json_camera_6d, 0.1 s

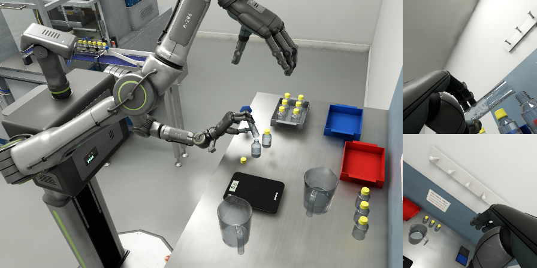R 151 -178 837, 8 78 62, 92 18 -35, 114, tips 18 -13 147, 25 124 148, 5 125 149, -15 125 145, -33 123 122. L 230 -44 1592, 99 5 13, -11 83 55, 24, tips 20 -33 148, 28 -76 149, 8 -75 149, -12 -51 67, -26 -49 61. Camera 1073, -8 -78 -62
{"right": {"position": [0.151, -0.178, 0.837], "rotation": [0.388, -0.596, 0.703, 0.918, 0.183, -0.351], "gripper": 0.114, "thumb": [0.018, -0.013, 0.147], "index": [0.025, 0.124, 0.148], "middle": [0.005, 0.125, 0.149], "ring": [-0.015, 0.125, 0.145], "little": [-0.033, 0.123, 0.122]}, "left": {"position": [0.230, -0.044, 1.592], "rotation": [0.083, 0.555, -0.828, -0.113, 0.831, 0.545], "gripper": 0.024, "thumb": [0.020, -0.033, 0.148], "index": [0.028, -0.076, 0.149], "middle": [0.008, -0.075, 0.149], "ring": [-0.012, -0.051, 0.067], "little": [-0.026, -0.049, 0.061]}}

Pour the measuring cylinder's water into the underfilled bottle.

{"right": {"position": [0.151, -0.178, 0.837], "rotation": [0.388, -0.596, 0.703, 0.918, 0.184, -0.351], "gripper": 0.114, "thumb": [0.018, -0.013, 0.147], "index": [0.025, 0.124, 0.148], "middle": [0.005, 0.125, 0.149], "ring": [-0.015, 0.125, 0.145], "little": [-0.033, 0.123, 0.122]}, "left": {"position": [0.230, -0.044, 1.591], "rotation": [0.084, 0.563, -0.822, -0.117, 0.825, 0.553], "gripper": 0.010, "thumb": [0.022, -0.073, 0.132], "index": [0.026, -0.058, 0.143], "middle": [0.006, -0.057, 0.141], "ring": [-0.012, -0.051, 0.067], "little": [-0.025, -0.049, 0.061]}}
